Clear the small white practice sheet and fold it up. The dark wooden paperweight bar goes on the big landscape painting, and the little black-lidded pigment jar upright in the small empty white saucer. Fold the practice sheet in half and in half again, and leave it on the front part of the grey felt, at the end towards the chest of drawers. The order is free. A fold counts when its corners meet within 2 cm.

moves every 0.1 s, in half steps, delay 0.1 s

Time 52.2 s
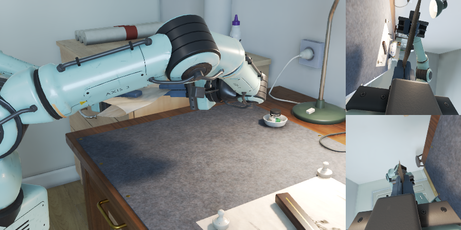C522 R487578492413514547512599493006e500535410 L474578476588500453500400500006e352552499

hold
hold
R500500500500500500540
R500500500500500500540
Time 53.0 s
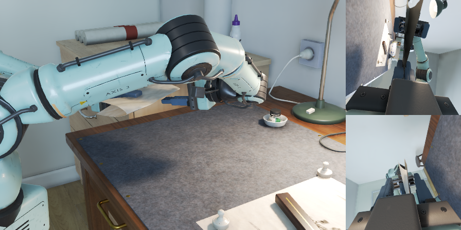C522 R487578492413514547512599493050e500535410 L474578476588500453500400500006e352552499

R475498454
R460498427
R447498406
R440498391
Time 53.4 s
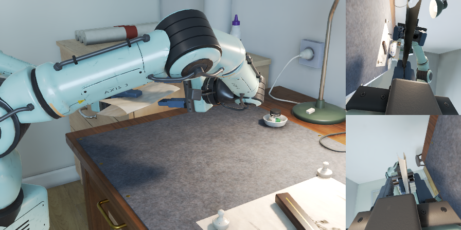C522 R483578485413514547512599493050e499529402 L474578476588500452500400500006e352551499

R437496387
R437498385500500500500
R440498393
R451498410
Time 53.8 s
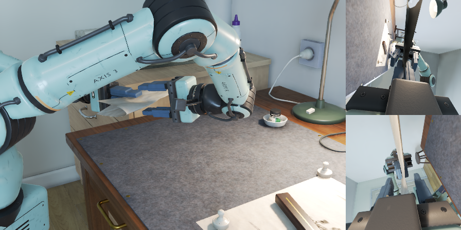C522 R474578468413514548512599493050e494518391 L474578476588500452500400500006e352552499

R463498433
R477498460
hold
hold
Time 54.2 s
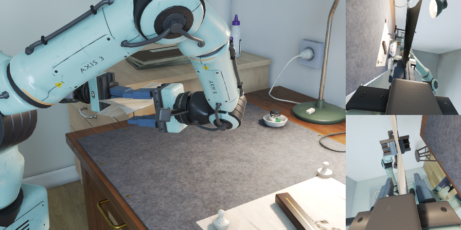C522 R468577457413514548512599493050e491513388 L474578476588500452500400500006e352552499

R500500498500500500475
hold
hold
hold
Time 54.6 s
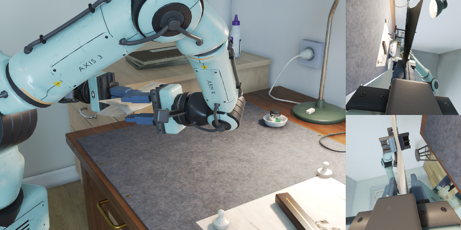C522 R468577457413514548512599493025e491513387 L474578476588500453500400500006e352552499

R500500500500500500475
hold
hold
hold
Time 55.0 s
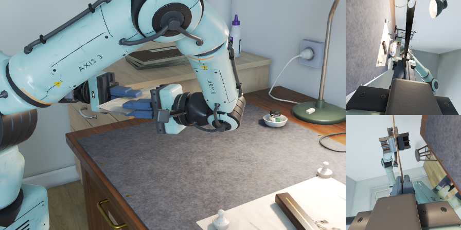C522 R468577457413514548512599493006e491513387 L474578476588500453500400500006e352551499

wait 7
R500500500500500500540
R500500500500500500540
R500500500500500500539
hold
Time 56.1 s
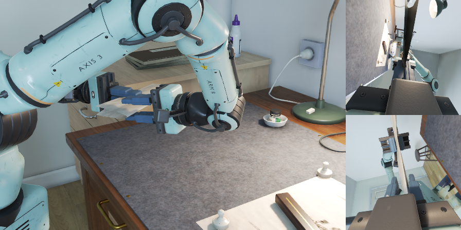C522 R468577457413514548512599493050e491513387 L474578476588500453500400500006e352551499

R506500496
R523498488
R544496479500498498540
R565494469502498494540
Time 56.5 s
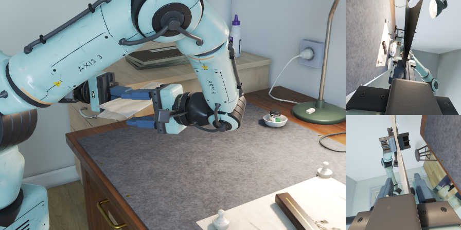C522 R469577456413514548512599493065e492513387 L474578476588500453500400500006e352552499

R570490471507494483514
R561488487515486459500e488482501
R548484506523478436500
R536482523528472418500
